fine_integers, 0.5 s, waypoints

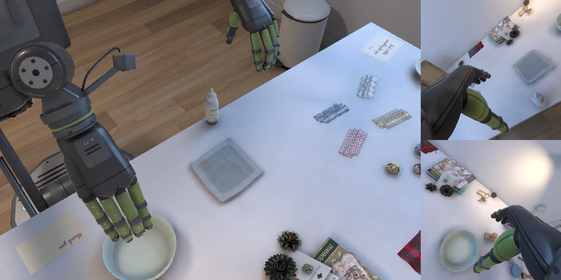R 561 28 979, 0 0 -100, 100 0 0, 96, tips 15 -12 123, 21 106 124, 4 106 125, -13 107 122, -28 104 102. L 382 434 949, 1 -5 -100, -100 5 -1, 96, tips 15 12 123, 21 -106 124, 4 -106 125, -13 -107 122, -28 -104 102. Camera 873 -40 1484, -49 38 -78, 61 79 -1
56123,2780,97870,22219,22205,-53,9600,1492,-1201,12307,2112,10562,12425,393,10631,12533,-1256,10666,12164,-2815,10435,10224,38210,43429,94864,21458,-22529,709,9600,1502,1196,12309,2112,-10564,12424,394,-10617,12530,-1257,-10692,12154,-2816,-10436,10223

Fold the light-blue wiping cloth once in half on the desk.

56117,2800,97900,22216,22211,-24,9600,1492,-1200,12307,2112,10562,12425,393,10631,12533,-1256,10666,12164,-2815,10434,10224,46612,29578,91115,20807,-23357,531,9600,1501,1195,12309,2112,-10563,12425,394,-10617,12530,-1257,-10692,12153,-2816,-10436,10223
